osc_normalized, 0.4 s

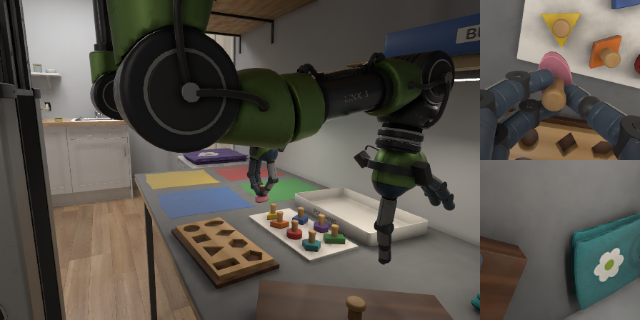R 482 -221 947, 48 0 -88, 88 0 48, 126, tips 0 -75 146, 12 74 147, -12 74 147. L 427 179 902, 0 0 -100, 18 -98 0, 1, tips 0 10 145, 12 -14 147, -12 -4 145. Base. Camera 26 -508 1147, 43 88 -20, 90 -43 1

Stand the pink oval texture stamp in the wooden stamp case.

[0.000, 0.000, 0.000, 0.000, 0.000, 0.000, -1.00, 0.000, 0.000, 0.000, 0.000, 0.000, 0.000, 0.000, 0.000, 0.000, -0.074, 0.002, -0.002, -0.001, -0.008, -0.073, 1.00, 0.000, 0.000, 0.000, 0.000, 0.000, 0.000, 0.000, 0.000, 0.000, 0.000, 0.000, 0.000]
